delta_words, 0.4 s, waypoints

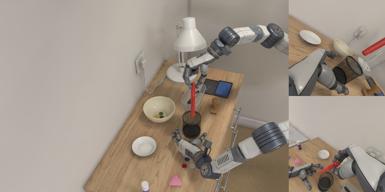R 118 782 869, -15 93 -34, -99 -12 12, 9, tips 15 35 124, 24 60 125, 6 58 125, -10 43 56, -22 41 51. L 100 1003 807, 26 26 93, 96 -3 -26, 96, tips 15 13 123, 24 -105 124, 7 -106 125, -10 -40 66, -22 -39 60. Camera 1942, -7 69 72, 100 10 0

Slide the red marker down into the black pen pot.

R right 1 down 26 away 5 tipaway 16 ccw 7 tipleft 1 close 9t501510498i498493497m500499500r500500500l501499501 L up 1t500499500i500500500m500500500r500500499l500500500
